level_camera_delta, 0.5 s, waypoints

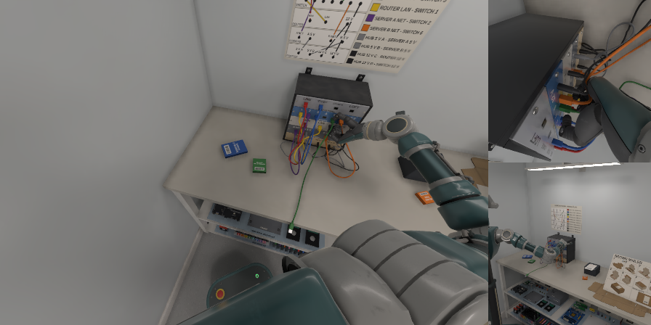R 333 459 519, -65 0 76, 0 100 0, 13, tips 18 28 108, 17 67 108, 6 44 72, -10 41 65, -22 40 57. Base. Camera 632, 0 82 58, 100 0 0

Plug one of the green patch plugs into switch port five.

R510501470500500500498t500501499i500499500m500500502r500499502l501499503 B500500499
